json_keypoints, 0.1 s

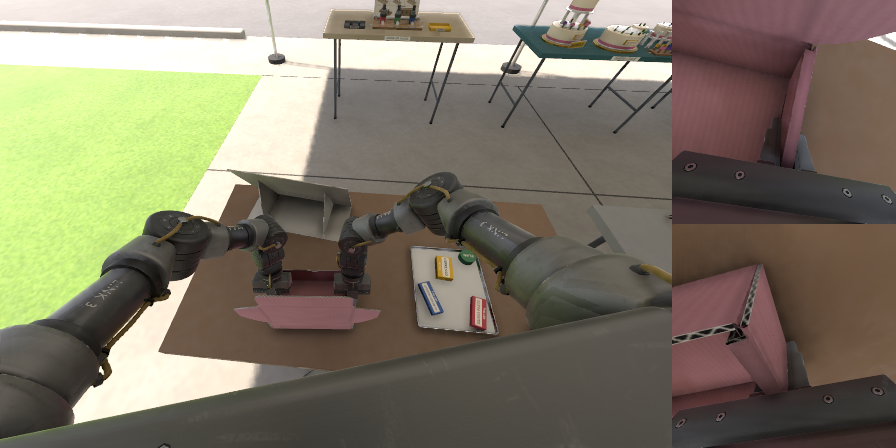R 372 -106 801, -35 7 -93, -18 -98 -1, 9. L 411 136 808, -40 8 -91, 18 98 1, 9. Base. Head -10 54. Camera 123 -13 1615, 58 -10 -81, -17 -98 0
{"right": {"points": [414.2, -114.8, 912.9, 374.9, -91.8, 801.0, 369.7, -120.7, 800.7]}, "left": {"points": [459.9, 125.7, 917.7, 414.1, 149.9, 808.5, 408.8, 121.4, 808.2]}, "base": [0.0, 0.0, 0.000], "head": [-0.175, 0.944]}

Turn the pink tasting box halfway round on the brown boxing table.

{"right": {"points": [413.9, -115.8, 912.3, 372.5, -97.3, 800.7, 368.9, -117.1, 800.6]}, "left": {"points": [461.4, 125.3, 965.7, 416.5, 163.4, 857.0, 406.0, 104.4, 857.1]}, "base": [0.1, 0.0, 0.000], "head": [-0.173, 0.943]}
